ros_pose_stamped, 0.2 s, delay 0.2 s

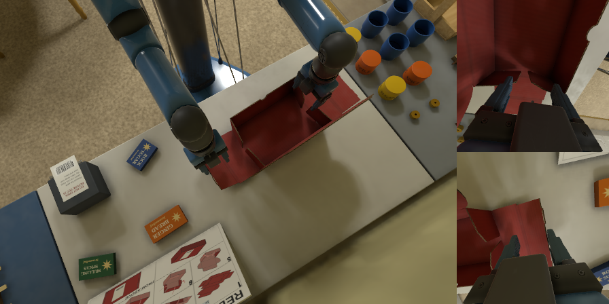R 493 -211 86, 22 6 -97, -1 -100 -6, 56. L 462 130 88, -6 0 -100, -100 -4 6, 77. Base. Camera 662 -248 804, -24 12 -96, 53 85 -3
right_pose: {position: {x: 0.4927, y: -0.2109, z: 0.0860}, orientation: {x: -0.994, y: 0.007, z: -0.108, w: 0.031}}
right_gripper: {position: 0.0563}
left_pose: {position: {x: 0.4616, y: 0.1299, z: 0.0878}, orientation: {x: 0.719, y: -0.694, z: -0.022, w: 0.022}}
left_gripper: {position: 0.0770}
base: {forward: 0.0000, left: 0.0000, turn_left: 0.000}

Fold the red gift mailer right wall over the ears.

right_pose: {position: {x: 0.4940, y: -0.1590, z: 0.1267}, orientation: {x: -0.994, y: 0.024, z: -0.103, w: 0.032}}
right_gripper: {position: 0.0371}
left_pose: {position: {x: 0.4624, y: 0.1321, z: 0.0763}, orientation: {x: 0.720, y: -0.693, z: -0.023, w: 0.024}}
left_gripper: {position: 0.0778}
base: {forward: 0.0001, left: -0.0001, turn_left: 0.000}
